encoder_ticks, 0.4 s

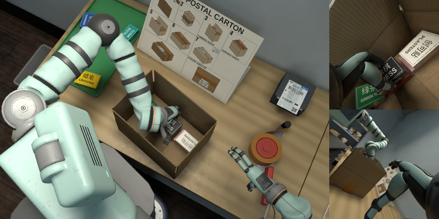R joints 14 74 -12 108 -56 71 86, 387 -254 206, 3 58 -81, 17 80 58, 81, tips 13 -31 88, 18 110 90, 4 111 91. L joints 95 32 -107 120 71 -90 151, 384 26 65, -10 0 -100, -99 -3 10, 54, tips 13 -6 105, 17 -72 105, 3 -72 105. Torso joints 267. Base. Camera 80 -228 1245, 26 24 -94, 70 -72 1
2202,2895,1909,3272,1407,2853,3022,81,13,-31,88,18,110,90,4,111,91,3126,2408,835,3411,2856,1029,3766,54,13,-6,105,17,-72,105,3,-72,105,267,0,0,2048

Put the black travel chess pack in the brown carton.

2200,2896,1911,3273,1407,2853,3022,81,13,-32,89,18,110,90,3,110,91,3169,2433,858,3445,2910,1021,3760,60,13,-3,105,17,-75,105,3,-76,106,267,0,0,2048
